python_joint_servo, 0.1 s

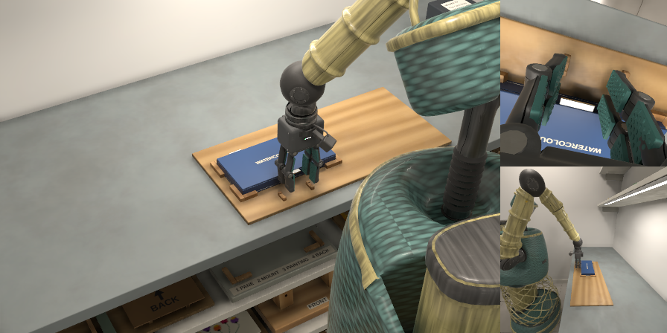R joints 151 -2 42 124 -31 -36 50, 499 93 807, 1 0 -100, -26 96 -1, 47. Torso joints 418. Camera -638 466 1827, 75 -18 -64, -23 -97 -1
arm.servo_j([2.638, -0.042, 0.732, 2.165, -0.546, -0.629, 0.866])
arm.gripper.move(0.047)
torso.move(0.418)

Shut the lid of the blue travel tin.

arm.servo_j([2.646, -0.034, 0.739, 2.163, -0.539, -0.643, 0.863])
